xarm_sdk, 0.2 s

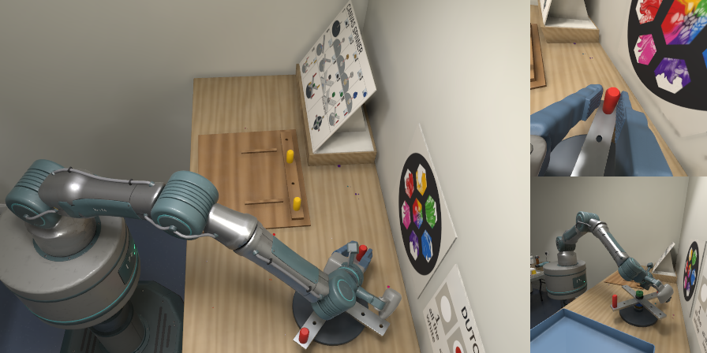R 810 -58 117, 46 70 -54, 83 -55 -1, 26. Base. Camera 547 -657 1260, 0 60 -80, 100 0 0
arm.set_servo_cartesian([810.2, -58.4, 117.4, -178.9, -57.3, 55.3])
arm.set_gripper_position(247)
base.move(0.0, 0.0, 0.0)

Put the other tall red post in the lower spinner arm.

arm.set_servo_cartesian([810.1, -58.3, 117.4, -179.0, -57.2, 55.4])
arm.set_gripper_position(286)
